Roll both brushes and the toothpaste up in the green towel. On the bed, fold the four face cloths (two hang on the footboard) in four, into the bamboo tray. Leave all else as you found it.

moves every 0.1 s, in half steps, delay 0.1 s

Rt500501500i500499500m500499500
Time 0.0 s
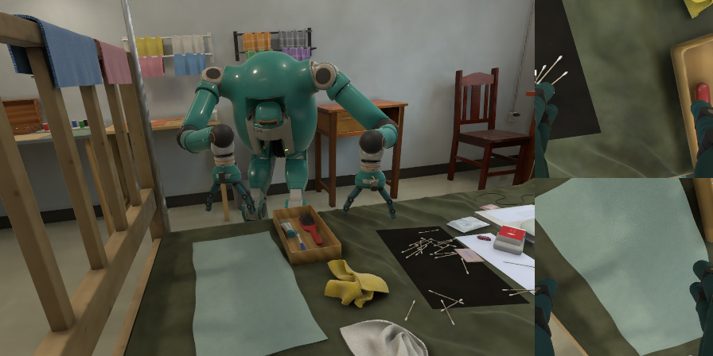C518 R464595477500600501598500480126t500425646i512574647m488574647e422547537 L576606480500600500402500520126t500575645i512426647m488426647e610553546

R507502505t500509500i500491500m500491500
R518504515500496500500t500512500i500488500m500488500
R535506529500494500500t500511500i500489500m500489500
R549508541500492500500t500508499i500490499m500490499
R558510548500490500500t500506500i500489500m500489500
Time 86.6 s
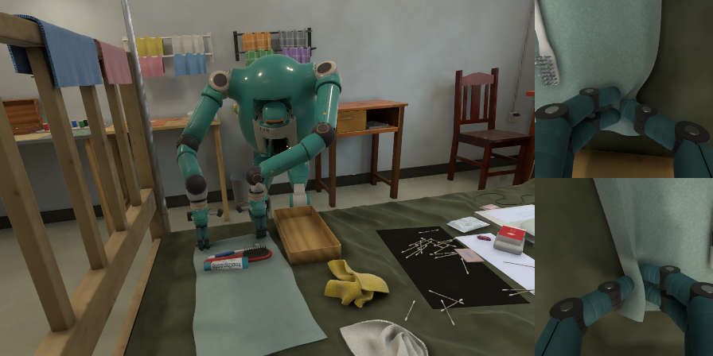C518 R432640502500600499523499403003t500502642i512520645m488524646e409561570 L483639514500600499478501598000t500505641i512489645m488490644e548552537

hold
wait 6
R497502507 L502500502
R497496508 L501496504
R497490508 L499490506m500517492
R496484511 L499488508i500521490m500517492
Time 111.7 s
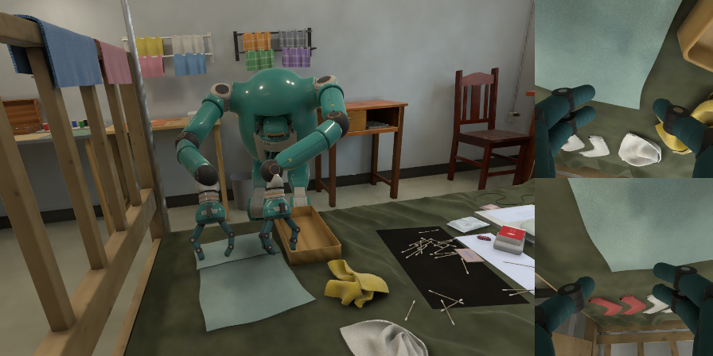C518 R455615443511583445599498516056t500463645i512536646m488536646e418553542 L504619453508591458588513545055t500537645i512465646m488465646e556540518

R500498498498500498500e477530495 Le520520483
Re479530495 Le518522483
Re481528493 Le516520484
R500498500e482528490 L500498500e516520484
Re482528490 Le516522484
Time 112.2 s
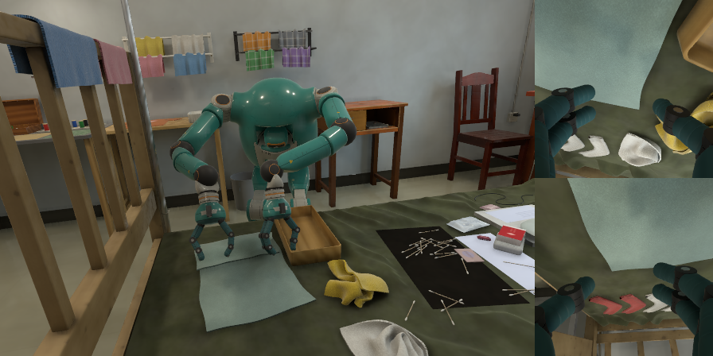C518 R455615443511582444599498516056t500463645i512536646m488536646e411563540 L504619453508591458588513545055t500537645i512465646m488465646e562547513

Re484530490 Le516524484
Re484530488 Le514524484
Re484530488 Le514524484
Re486532488 Le512524484
Re488532488 Le512524484
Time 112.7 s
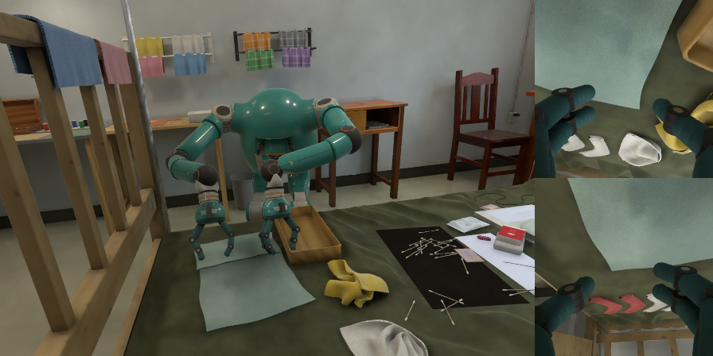C518 R455615443511582445599498517056t500463645i512536646m488536646e406571537 L504618454508591458588513545055t500537645i512465646m488465646e566553508

R498500500e488530486 Le510524484
Re488528486 L498502500e510526484
Re490530485 Le508526485
R500500500500502500500e490530485 Le508526485
Re491530483 Le508526485
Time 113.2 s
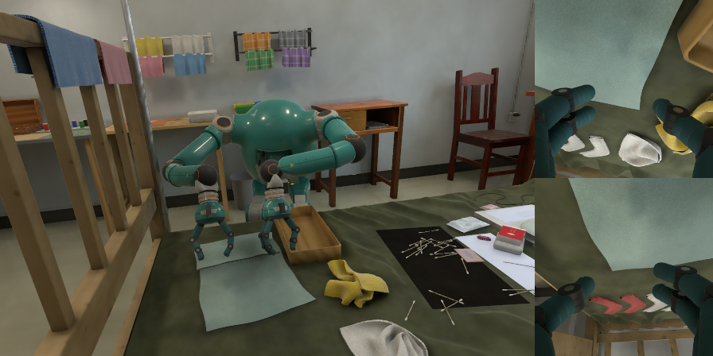C518 R455615443511583445599498516056t500463645i512536646m488536646e403580533 L504619453508591458588513545055t500537645i512465646m488465646e568560504

Re491528483 L500500500e508526485
R500502500e491530483 Le506526485
Re493530483 Le506526485
Re494526485 Le504524487
Re496520488 L500500500e503520492
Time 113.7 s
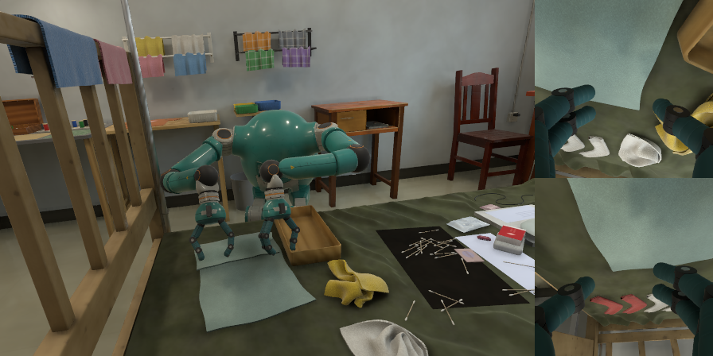C518 R455615443510583445599498516056t500463645i512536646m488536646e401588529 L504619453508591458588513545055t500537645i512465646m488465646e570567500

R500500500e499516490 Le503516493
R500502500e499514492 Le501512494
Re499514492 Le501512494
Re499512494 L500502500e501510496
R500502500e499508496 Le501508496
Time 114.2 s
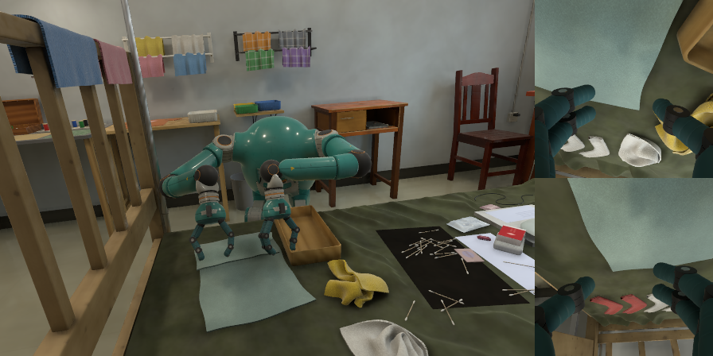C518 R455615443510583445599498516056t500463645i512536646m488536646e400591526 L504619454508591458588513545055t500537645i512465646m488465646e570570499

Re499506496 Le502506498
hold
Re500504498 Le500504498
L500502500
hold
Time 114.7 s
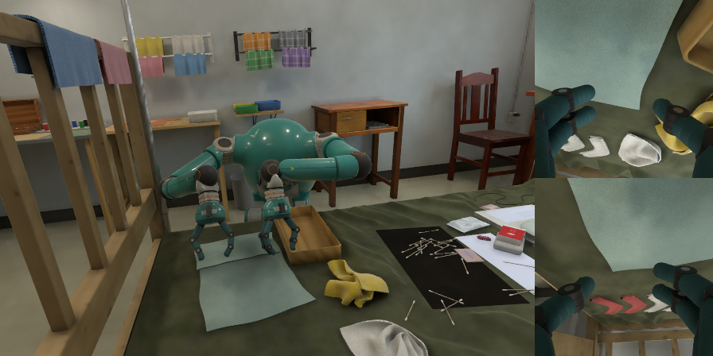C518 R455615443510583445599498516056t500463645i512536646m488536646e400592526 L504619454508590458588513545055t500537645i512465646m488465646e570571498

hold
hold
hold
R504504485502498500500 L504502487504502501500
R508506469504498499500 L508502475508502503500
R513510450504496497500 L514506460512502502500
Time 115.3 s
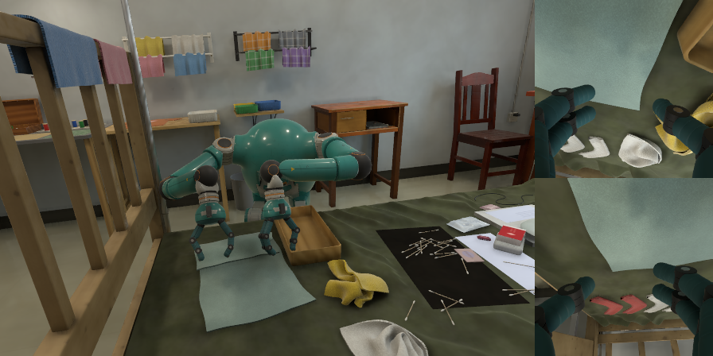C518 R455616441511583445599498517056t500463645i512536646m488536646e403592524 L504619452508591460588512545055t500537645i512465646m488465646e571572498

R515516437506496497500 L515510449514506502500
R517522435506496497500 L517514447517506504500
R517526439506496497500 L517518451517506504500
R514532443506496499500 L516524455517506504500
R511534450506496499500 L512526458517506504500
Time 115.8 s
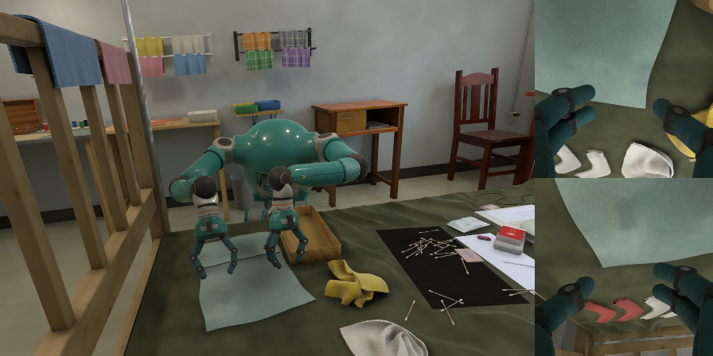C518 R459621425515586451598494520056t500463645i512536646m488536646e418589516 L508623439504597474590508542055t500537645i512465646m488465646e566574498

R510536456506496497500 L511528462516506502500
R509538462504494497500 L509532466516504502500
R508542471504496497500 L506536473514504502500
R504544475504498497500 L505538477510504503500
R503546481 L506542483506502501500
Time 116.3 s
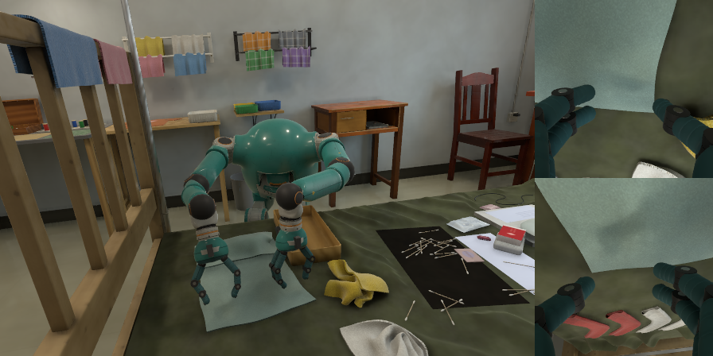C518 R462630415519588456597491523056t500463645i512536646m488536646e430587513 L510631431500599489592504539055t500537645i512465646m488465646e555576498

R502546488 L504546487
R501538492500500502500 L501538492
R501526496 L499526494
R502512498 L502514498
R500510500 L502510498
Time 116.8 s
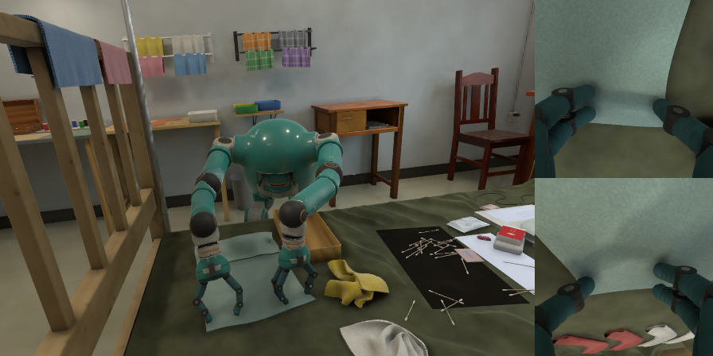C518 R462640412519588456597491524056t500463645i512536646m488536646e441586511 L511640428500600492592504538055t500537645i512465646m488465646e547580499

hold
Li500499501
Rt500504501i500496501m500496501 Lt500496501i500503501m500504501
Rt500505500m500495500 L500510498t500495500i500504500m500505500
R502510500i500495500 Li500505500
R502512500500500498500t500505500i500495500m500495500 Lt500498500i500505500m500505500
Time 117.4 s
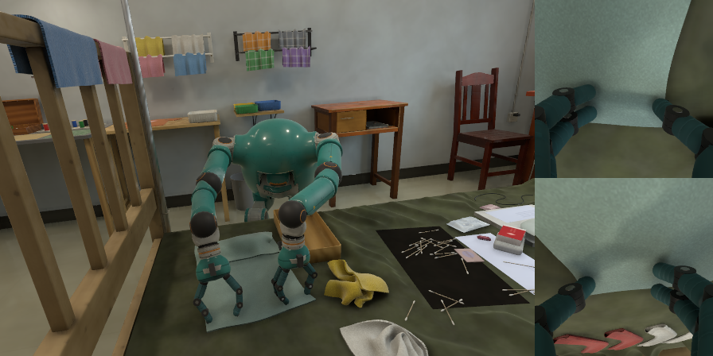C518 R462640412519588456597491524052t500465646i512535647m488532647e441586511 L511640428500600491592503539052t500536645i512466647m488467647e546580499

Rt500505500i500495500m500495500 L500512498t500500501i500505500m500505500
R500512500t500505500i500495500 L497510496t500500501i500505500m500505500
R502512500502500500500t500505500m500495500 Lt500499500i500505500m500505500
R502512500502498498500t500505500m500495500 L500512498t500499500i500505500m500505500
Rt500505500i500495500m500495500 L500512498498500502500i500505500m500505500
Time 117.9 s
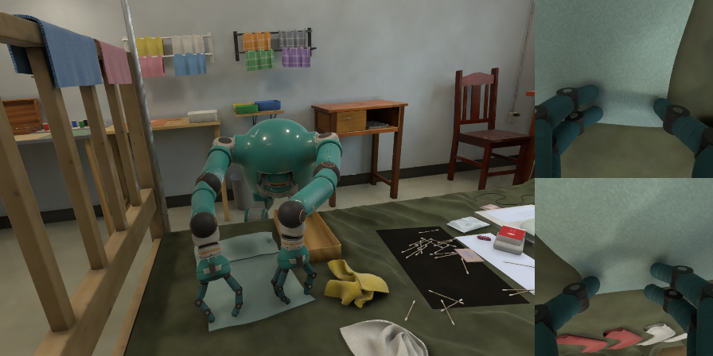C518 R463640412520588456596490524043t500469646i512532647m488526646e441586511 L511640428500600491592503539050t500538646i512469647m488473647e545579499

R502512502502500498500t500505500i500495500m500495500 Lt500499500i500505500m500505500
Rt500505500m500495500 L500512498t500499500i500506500m500506500
R502512502502498498500t500505500i500501500m500495500 Lm500505500
Rt500506500i500501500m500495500 L500512498t500499500i500506500m500506500
R502512502502498498500m500495500 L500512498t500499500i500507500m500506500
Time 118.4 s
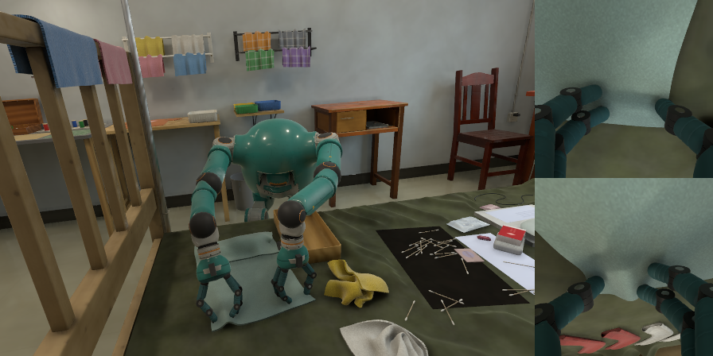C518 R463640412522587456596488526034t500473646i512531647m488519646e441586511 L510640428499600491592504539047t500540646i512471647m488480647e546579499

R504512501t500506500m500495500 L500512498i500507499m500506500
R504512501503500495500t500506500m500495500 L500512498t500499500i500507499m500506500
Rt500506500m500495500 L500512498500500502500t500499500i500502499m500506499
R505512503503498495500t500506500m500495500 Lm500507499
R505512503t500506500m500494500 L500512498t500499500m500506499
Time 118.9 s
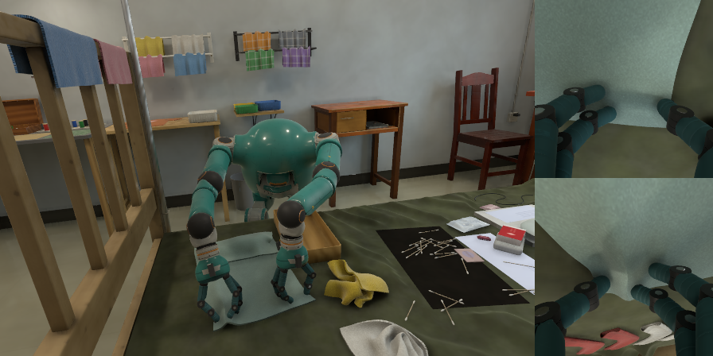C518 R463640412524587457596487526027t500478646i512531647m488514647e442585511 L510640428499600491592505539044t500542645i512474647m488486647e545579499

Rt500507499m500493499 Lm500506500
Rt500507499m500493499 Lm500505500
Rt500502499m500492499 L500512500t500499500m500505500
Rt500506498i500496500m500494498 Lm500506499
Rt500518492i500487497m500485493 Lm500507499
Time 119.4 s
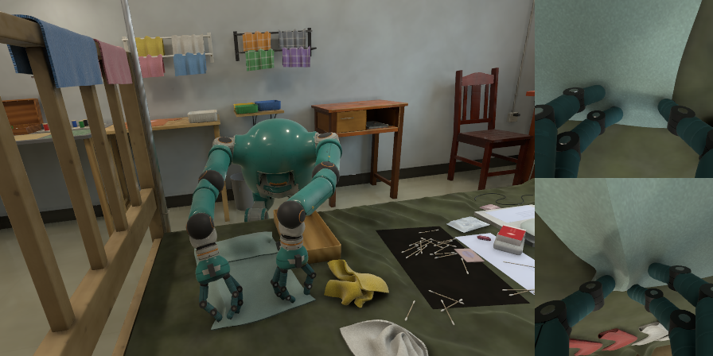C518 R464640412525587457595485527021t500482646i512531647m488510648e443584511 L509640428499600491592505539041t500542645i512474647m488493647e545579499

Rt500528486i500478494m500477488 Lm500502499
Rt500530483i500477492m500475486 Lt500486499i500510498m500510495
Rt500524486i500483494m500474486 Lt500473495i500519494m500517490
Lt500466491i500525491m500522487
Rm500473486 Lt500472490i500527490m500518490
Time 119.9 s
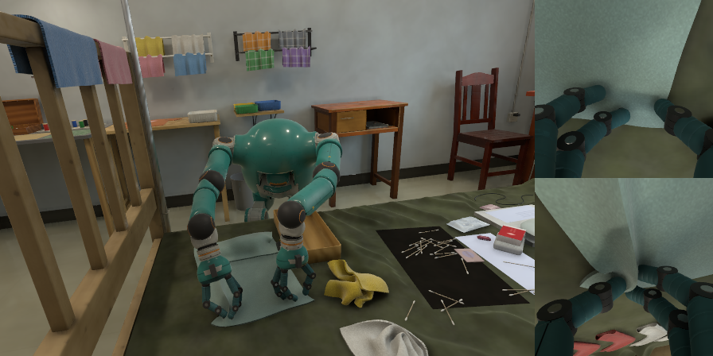C518 R465640412526587458595484527002t500494642i512518644m488509647e443584511 L509640427498600490592505539017t500527643i512478646m488506641e545580499

L504508499500500500500t500482493i500526491m500511496
L508508501i500524492m500509497
Lt500486495i500511497
Ri500488496 Lt500486494i500506499m500510494
Lt500508506i500487509m500489506
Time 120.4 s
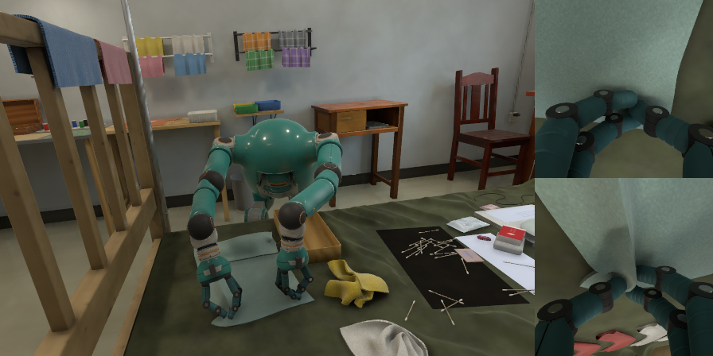C518 R465640412526587458595484527001t500494642i512516643m488509647e443584511 L509641428498600490592506538000t500513640i512504638m488511641e546580499

Lt500505505i500490508
Li500493506
Lt500501503i500499503
L502506498t500500502
L502502498504500497500t500499502i500501502
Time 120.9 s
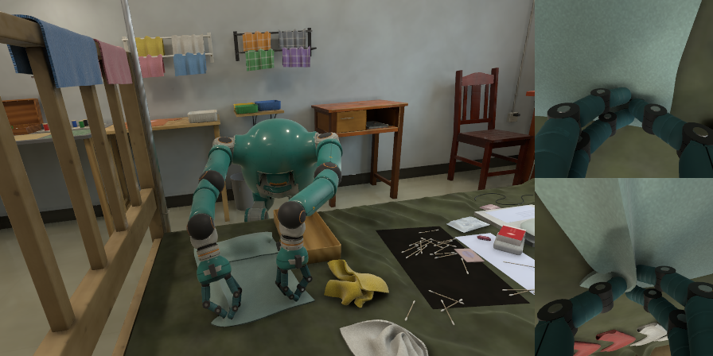C518 R465640412526587458595484527001t500494642i512516643m488509647e443584511 L509640428498599490592506538000t500513644i512498645m488503645e546580499

L504496499505500495500t500498501
L504492501507500495500t500497501i500502501
L503492504506500497500t500496501e436480517
L499494504t500495500e459488512
Lt500494500
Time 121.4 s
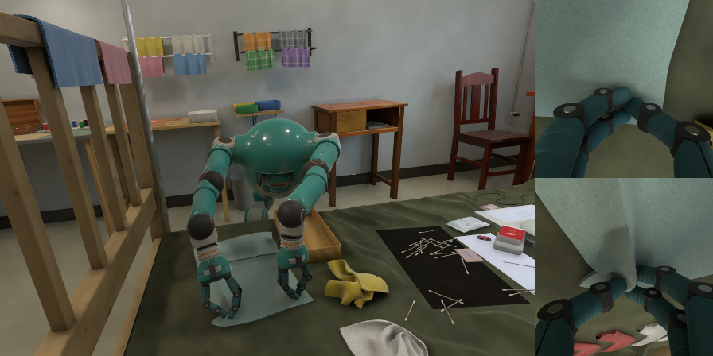C518 R465640412526587458595484527001t500494642i512516643m488509647e444584511 L510638428500600495592502539000t500510646i512499647m488500647e533576502

Lt500494499
Ri500488496 Lt500493499
Lt500498499i500498499m500497500
R500502500500500500500m500472486 Li500498499
hold
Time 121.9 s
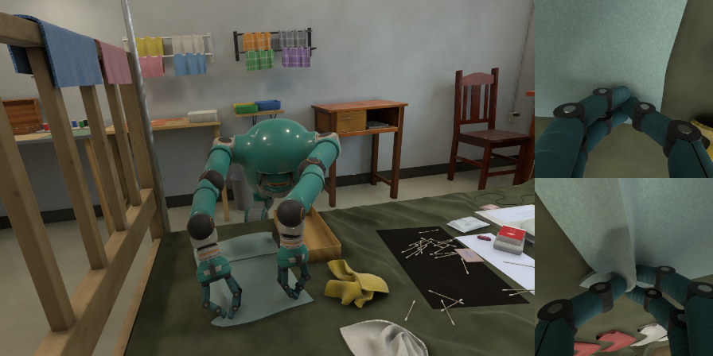C518 R465640412526587458595484527001t500494642i512516644m488509647e444584511 L510638428500600495592502539000t500506647i512497648m488497647e533576502

Rt500522487 Lt500498499i500500499m500500499
Ri500488495 Lt500489495i500508496m500508496
Rm500472485 Lt500485492i500511494m500511494
Lt500485492i500511495m500511495
Lt500490495i500508497m500508497
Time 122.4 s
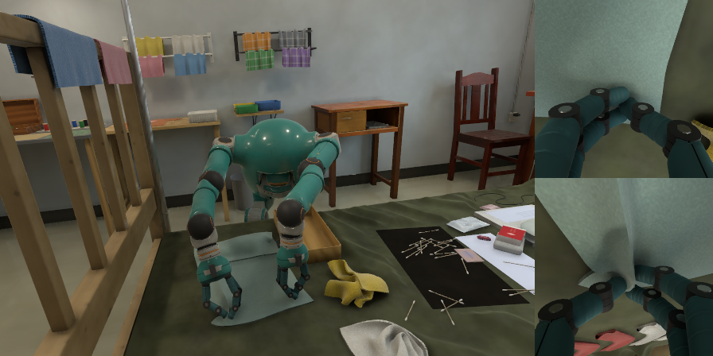C518 R465640412527587458595484527001t500494642i512515644m488509648e443584511 L510638428500600495592502539000t500503645i512497646m488498646e532576502

Lt500496497i500503498m500503498
Lt500514501i500486501m500486501
Lt500531501i500471501m500471501
Lt500528501i500473501
Lt500524500i500476500m500476500
Lt500511499
